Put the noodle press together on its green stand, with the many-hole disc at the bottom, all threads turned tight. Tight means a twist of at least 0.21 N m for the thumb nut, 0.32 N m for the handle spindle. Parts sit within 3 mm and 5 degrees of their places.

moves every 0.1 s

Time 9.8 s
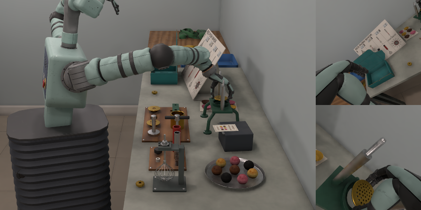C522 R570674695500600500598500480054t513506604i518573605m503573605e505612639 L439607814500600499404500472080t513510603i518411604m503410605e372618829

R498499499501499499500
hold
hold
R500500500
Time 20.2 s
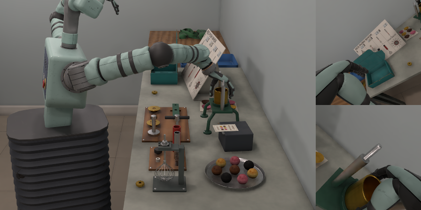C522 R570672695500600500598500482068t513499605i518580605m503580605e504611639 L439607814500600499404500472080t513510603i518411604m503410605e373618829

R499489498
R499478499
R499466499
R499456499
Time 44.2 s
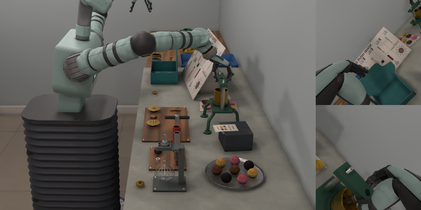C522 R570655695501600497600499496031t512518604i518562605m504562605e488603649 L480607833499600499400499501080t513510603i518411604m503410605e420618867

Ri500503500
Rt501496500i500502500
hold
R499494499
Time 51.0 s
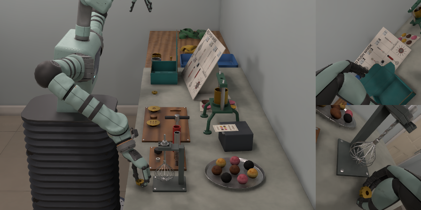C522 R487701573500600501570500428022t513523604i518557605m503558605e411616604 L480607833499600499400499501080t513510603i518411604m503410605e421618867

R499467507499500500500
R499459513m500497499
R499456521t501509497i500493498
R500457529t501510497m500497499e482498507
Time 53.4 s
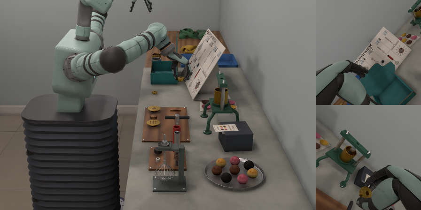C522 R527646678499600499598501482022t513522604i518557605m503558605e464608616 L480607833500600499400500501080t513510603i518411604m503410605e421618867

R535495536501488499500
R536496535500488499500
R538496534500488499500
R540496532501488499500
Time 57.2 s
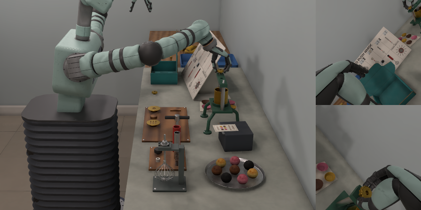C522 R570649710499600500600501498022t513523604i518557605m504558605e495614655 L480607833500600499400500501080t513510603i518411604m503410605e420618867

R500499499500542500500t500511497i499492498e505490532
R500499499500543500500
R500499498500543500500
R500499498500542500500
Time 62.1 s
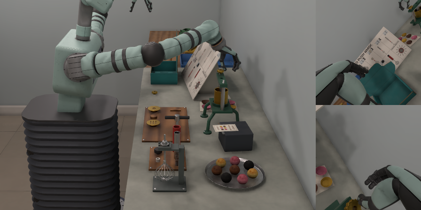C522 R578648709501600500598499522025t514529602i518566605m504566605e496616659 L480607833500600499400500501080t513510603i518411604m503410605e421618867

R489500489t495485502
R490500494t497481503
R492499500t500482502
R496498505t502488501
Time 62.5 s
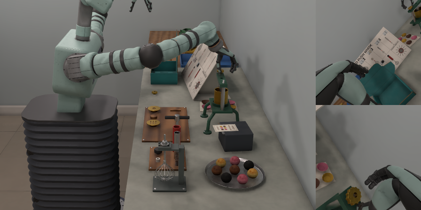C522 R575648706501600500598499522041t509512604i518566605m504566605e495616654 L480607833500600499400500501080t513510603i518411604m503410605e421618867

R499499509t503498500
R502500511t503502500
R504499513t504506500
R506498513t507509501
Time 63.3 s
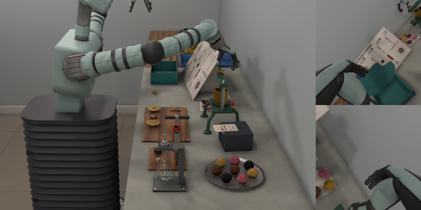C522 R578648714500600500598500522041t518512604i518566605m504566605e497616664 L480608834499600499400499501080t513510603i518411604m503410605e421618867

R499499487t498509499
R494497484t496496501
R491497484t494491502
R490499486t492484502e497506485
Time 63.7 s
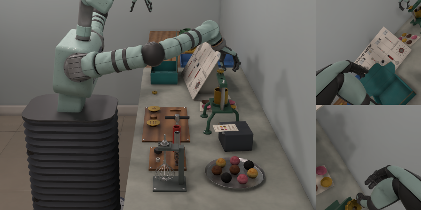C522 R578648709501600500598499521025t518528602i518566605m504566605e496616659 L480607833499600499400500501080t513510603i518411604m503410605e421618867

R489500489t492479503e497504487
R489500493t494474503e497501491
R490499500t498475501e499502497
R495498506t501486499
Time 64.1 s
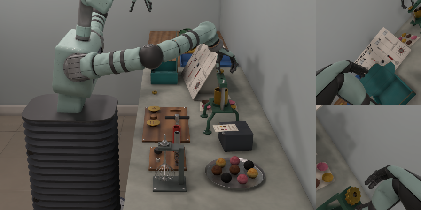C522 R574648706501600500598499521047t509507605i518566605m504566605e495617654 L480607833500600499400500501080t513510603i518411604m503410605e420618867

R500499510t503502500
R503500511t503508500
R505500512t502509500
R506499511t505512501
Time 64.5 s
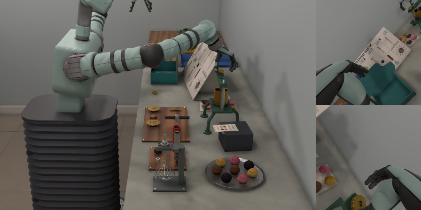C522 R575648711500600500598500521053t508500604i518566605m504566605e496617659 L480607833500600499400500501080t513510603i518411604m503410605e421618867

R508499510t506516501
R510500506t504519500
R508500499t501521499
R504499492t497517498
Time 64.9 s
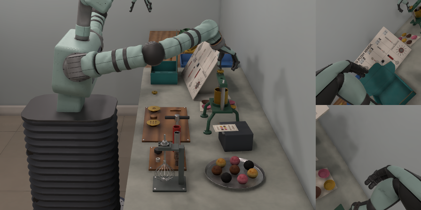C522 R578649715500600499598500521039t517514604i518566605m504566605e498617664 L480608834499600499400499501080t513510603i518411604m503410605e421618867

R498497486
R494497485t497503499
R492498485t496497501
R492499488t495491502
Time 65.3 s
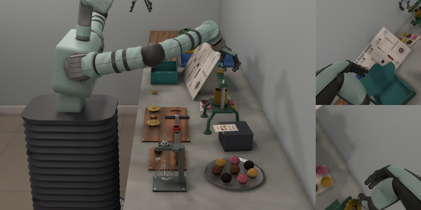C522 R578648709501600500598499521024t516529601i518566605m504566605e497617659 L480607833500600499400500501080t513510603i518411604m503410605e421618867

Rt495485503
Rt496481503
Rt498479503
Rt500479502
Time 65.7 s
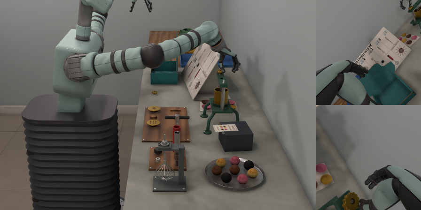C522 R577648707501600500598500521034t509519603i518566605m504566605e496617657 L480607833499600499400499501080t513510603i518411604m503410605e420618867

Rt503483501
Rt505488500
Rt506494500
R496499498t505499500
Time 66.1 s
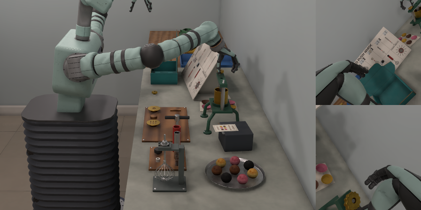C522 R577649708500600500598500522051t510502604i518566605m504566605e496617657 L480607833500600499400500501080t513510603i518411604m503410605e420618867

R493499495t505502500
R493498496t504505500
R495498500t501507500
R497498504t499507500
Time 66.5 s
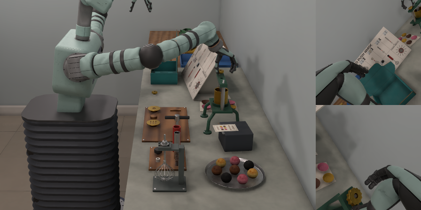C522 R575649707501600500598500522047t515506604i518566605m504566605e495617654 L480607833500600499400500501080t513510603i518411604m503410605e420618867

R499499509t498506500
R502499512t499506500
R505499514t502508500
R507499513t506511501
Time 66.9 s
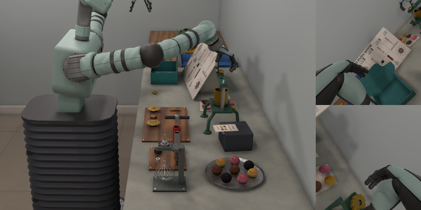C522 R575649711500600500598500522052t505502603i518566605m504566605e496617659 L480607832500600499400500501080t513510603i518411604m503410605e421618867

R508499512t510516501
R509499508t512521501
R509499502t509526500
R506500493t501525498
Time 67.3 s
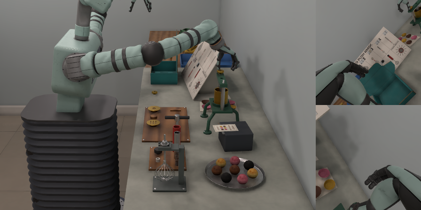C522 R578649714500600500598500522042t518512605i518566605m504566605e498617664 L480608834500600499400500501080t513510603i518411604m503410605e421618867

R500499486t498511498
R493497484t496496500
R490497485t495489501
R489499488t493483502
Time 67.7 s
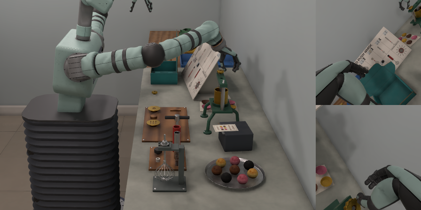C522 R578648709501600500598499521024t518529601i518566605m504566605e496617658 L480607833500600499400500501080t513510603i518411604m503410605e420618867

R489500490t493478503
R489500495t495473503
R491500501t499476501
R496499506t501487500
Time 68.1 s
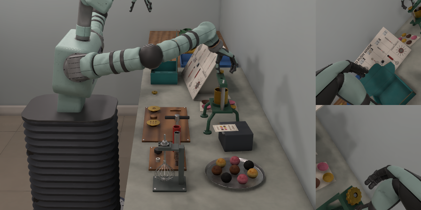C522 R574649707501600500598499521047t510506604i518566605m504566605e495617654 L480607833500600499400500501080t513510603i518411604m503410605e420618867

R500499510t502503500
R504499512t503509500
R505499512t502509500
R506498510t505512501
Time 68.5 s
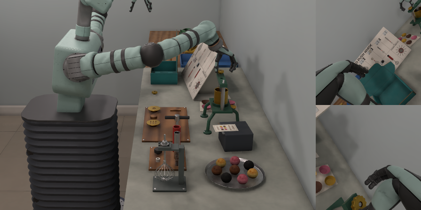C522 R575649711500600500598500521054t509500604i518566605m504566605e496616659 L480607833500600499400500501080t513510603i518411604m503410605e421618867

R509499509t505516500
R509500505t503519500
R507499498t499521499
R503499490t497515499
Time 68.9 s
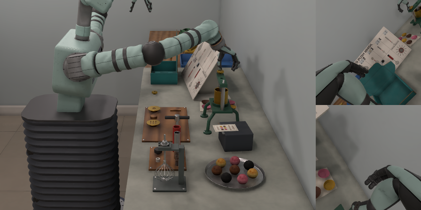C522 R579649714500600500598500521039t517515604i518566605m504566605e497617664 L480608834499600499400499501080t513510603i518411604m503410605e421618867

R498498486t496508499
R493498485t496502500
R491498484t495496500
R490499487t494489502
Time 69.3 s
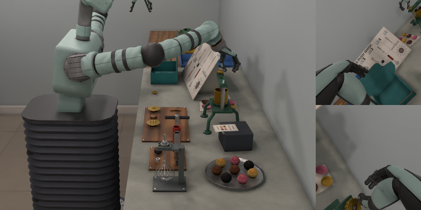C522 R578649709501600500598499521024t515530602i518566605m504566605e496617658 L480607833500600499400500501080t513510603i518411604m503410605e421618867

R490500490t495484503
R491500495t497480503
R492499501t500481502
R496498506t502487500
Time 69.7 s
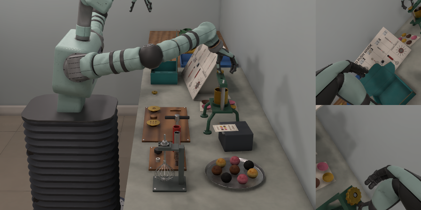C522 R575649707501600500598499522041t509512604i518566605m504566605e495616654 L480607833500600499400500501080t513510603i518411604m503410605e420618867

R500499510t503497500
R503500512t503503500
R505499513t504507500
R506498512t507511501
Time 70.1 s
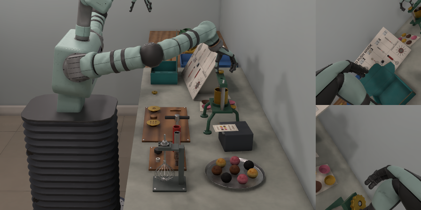C522 R575649711500600500598500522053t506500604i518566605m504566605e496616659 L480607833500600499400500501080t513510603i518411604m503410605e421618867

R508499511t509516501
R509499507t508520500
R508500500t503523499
R504500491t499518498
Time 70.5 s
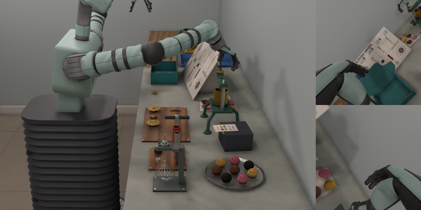C522 R578649715500600499598500521039t517514604i518566605m504566605e497617664 L480608834499600499400499501080t513510603i518411604m503410605e421618867

R498498486t497505499
R493496485t496495501e498504488
R491497484t494489502
R490499487t492483502
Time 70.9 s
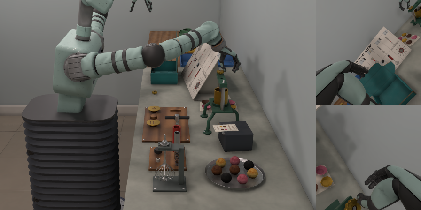C522 R578649709501600500598499521025t517529602i518566605m504566605e497617658 L480608833500600499400500501080t513510603i518411604m503410605e421618867

R489500489t493478503
R489500494t496474502
R491499501t499478501
R496498507t502493500
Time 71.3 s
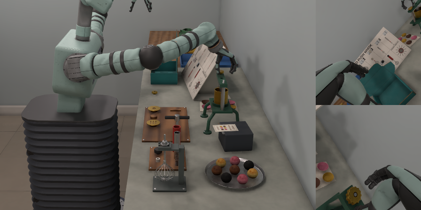C522 R574649706501600500598499521048t509506604i518566605m504566605e495617654 L480607833500600499400500501080t513510603i518411604m503410605e421618867

R500499510t503504500
R495501506t503508500
R484502499t502508500
R484501496501499500500t503508500
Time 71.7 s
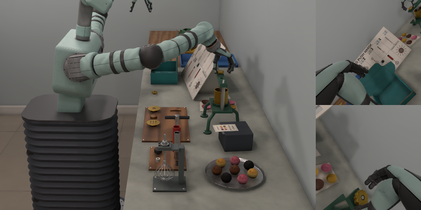C522 R572650709501600500598500521044t512509604i518566605m504566605e495617653 L480608833499600499400499501080t513510603i518411604m503410605e421618867

R492499497501497500500t501503500
R497498499
R499499500500499500500
hold
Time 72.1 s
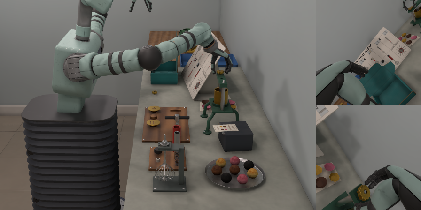C522 R570650709501600500597499524041t513512604i518566605m504566605e494617651 L480607833499600499400500501080t513510603i518411604m503410605e421618867

hold
R498498498
hold
Rt500504500i500496500m500496500
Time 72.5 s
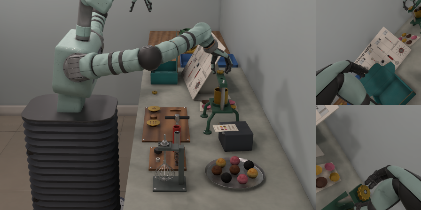C522 R570650709501600500597499524041t513512604i518566605m504566605e494617651 L480607833500600499400500501080t513510603i518411604m503410605e421618867

Rt500509500i500490500m500491500
Rt500511500i500488500m500488500
Rt500511500i500489500m500489500
Rt500503500i500500499m500495500
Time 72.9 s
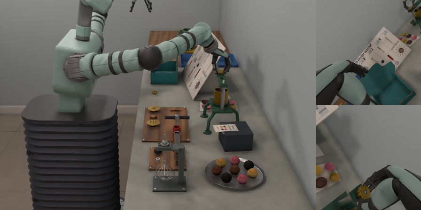C522 R570650709501600500597499524023t513521605i518558606m504556605e494617651 L480607833499600499400499501080t513510603i518411604m503410605e421618867

Ri500496499m500500499
Rt501505498i500494498m500499499
Rt501509497i499490498m500497498
R499498499500506500500t501510498
R498498499500524500500
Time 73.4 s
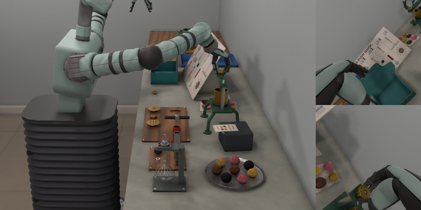C522 R570650709500600500599500516022t513521604i518557606m504555605e494617651 L480607833499600499400499501080t513510603i518411604m503410605e421618867

R498497499500541500500t501510498
R498497499500547500500
R498497499500548500500
R498497499499548500500
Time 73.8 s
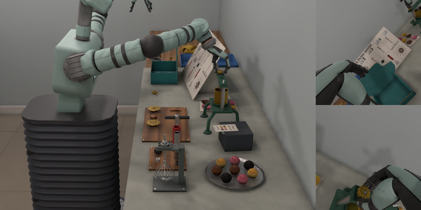C522 R570650709500600501586501448022t512522604i518557606m504555605e496610665 L480607833499600499400499501080t513510603i518411604m503410605e421618867

R498497499499542499500
R498497499499524499500
R498497499500508500500
R498497498
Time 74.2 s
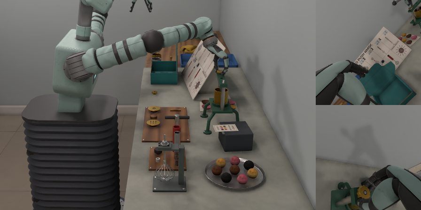C522 R570650709500600500566500425022t511521604i518557606m504555605e496609677 L480607833499600499400499501080t513510603i518411604m503410605e421618867

hold
Rt502507499i500495499m500498500
Rt500502500i500499500m500499500
Rt500499500i500501500m500501500
Rt500499500i500501500m500502500
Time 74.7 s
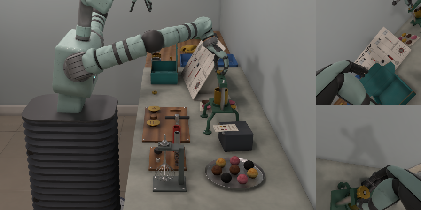C522 R570650709500600500566500425024t511520605i518558606m504556605e496609678 L480607833499600499400500501080t513510603i518411604m503410605e421618867

Rt500498500i500502500m500503500
Rt500498500i500503500m500503500
Rt500496500i500505500m500505500
Rt501497500
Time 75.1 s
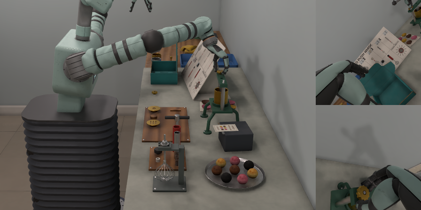C522 R570649709500600500566500425031t511517605i518562606m504561605e496609678 L480607833499600499400500501080t513510603i518411604m503410605e421618867

Ri500502499
hold
R498499499500498499500
R498499499500492500500e502506491
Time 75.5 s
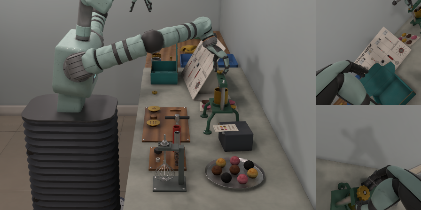C522 R570650709501600500568499427034t512516605i518563605m504562605e496608677 L480607833499600499400500501080t513510603i518411604m503410605e421618867

R498499499500487500500
R499499499500485500500
R499499499500484500500
R498499500501484500500
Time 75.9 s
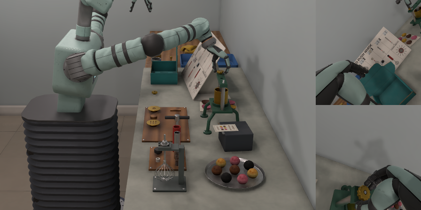C522 R570650709500600499583499445034t512516605i518563605m504562605e496610670 L480607833500600499400500501080t513510603i518411604m503410605e421618867

R498499500501480500500
R498499499500468501500
R498499498500457501500
R498498497501453500500
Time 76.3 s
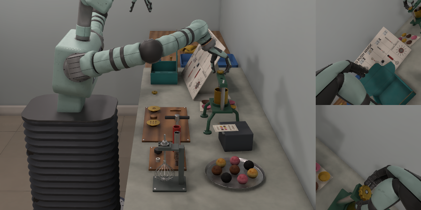C522 R569650709499600499600500495034t512516605i518563605m504562605e495613658 L480607833500600499400500501080t513510603i518411604m503410605e421618867

R499498497501458499500
R499498498501476499500
hold
R499499500
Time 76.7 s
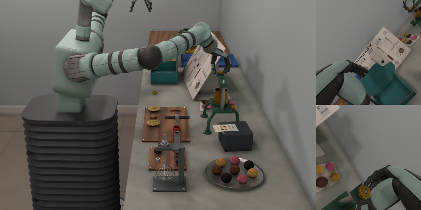C522 R569650709501600500597499525034t512516605i518563605m504562605e494617651 L480607833499600499400499501080t513510603i518411604m503410605e421618867

hold
Rt500505500i500497500m500496500
Rt500506500i500491500m500491500
Rt500506500i500489500m500490500
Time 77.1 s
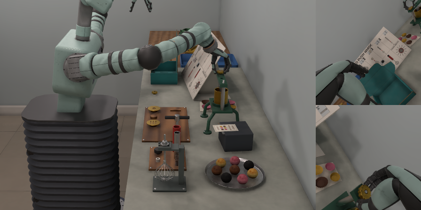C522 R569650709501600500597499525026t512520605i518560605m504558606e494617651 L480607833499600499400500501080t513510603i518411604m503410605e421618867

Rt500506500i499500500m500501500
Rt500505500i500503500
Rt501509497i499493498m500495498
Rt503519493i499482495m500489497
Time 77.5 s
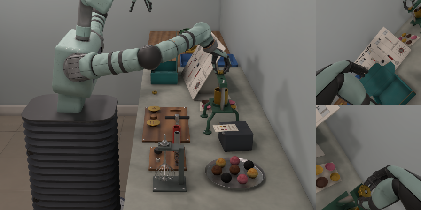C522 R569650709501600500597499524022t512524604i518560606m503558605e494617651 L480607833500600499400500501080t513510603i518411604m503410605e421618867

Rt504528488i499475492m500485495
R499498499500504500500t504528488i499476491
R498497499500517501500t504529487
R497497500500529501500i500478492
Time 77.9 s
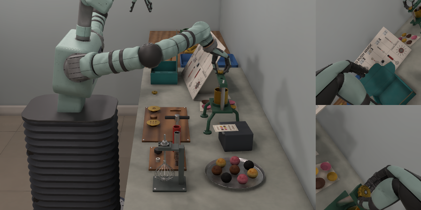C522 R570650709499600500600501507020t512524604i515558605m502555605e494615653 L480607833499600499400499501080t513510603i518411604m503410605e421618867

R498497500500534500500e503492521
R498498500500535499500t503529487
R498498500500534500500
R498497500500534500500
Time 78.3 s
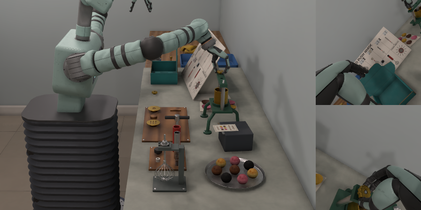C522 R570650709500600501590501457019t510524604i519557605m502555605e496611663 L480607833499600499400500501080t513510603i518411604m503410605e421618867

R499497500499535500500
R499498500499535500500
R499498499500535500500t508528488i498480492
R499497499500530500500
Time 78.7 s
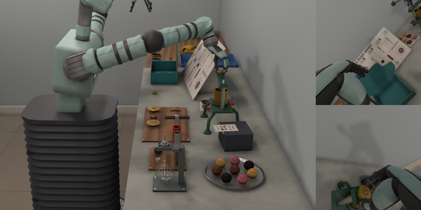C522 R570650709499600501557501418019t507524604i519556605m502555605e496609680 L480607833500600499400500501080t513510603i518411604m503410605e421618867

R498497499499517499500
Rt512527489i498482493m501490496
R497497499500501500500
Rt514527489i498482494
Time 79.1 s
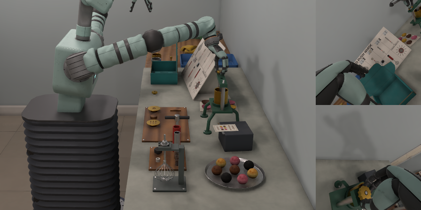C522 R570650709500600500549500413018t505524603i519556605m503555605e496610687 L480607833499600499400499501080t513510603i518411604m503410605e421618867

Rt515527489
Rt510518494i498488496m501493497
Rt502504499i499497499m500498499
Rt499499500i500500499m500501500
Rt500499500i500501500m500501500
Rt500498500i500501500m500501500
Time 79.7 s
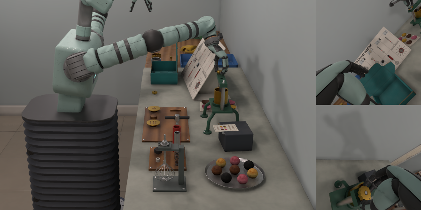C522 R570650710500600500549500413023t505522604i519558605m503558606e496610687 L480607833499600499400499501080t513510603i518411604m503410605e421618867

Rt501498500i500502500m500502500
Rt502493500i500506500m500506500
Rt505494501i499507500
Rt506496501i499505500m501503500
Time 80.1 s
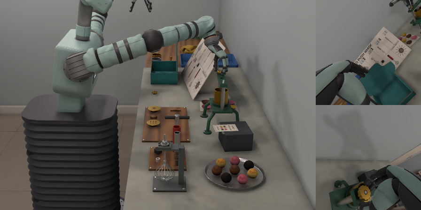C522 R570650710500600500549500413035t508516604i519564605m503563606e496610687 L480607833500600499400500501080t513510603i518411604m503410605e421618867

Ri499500500
R499499498500495500500t503500500i499498500
R498499498500481500500
R497499498501468500500e502499455
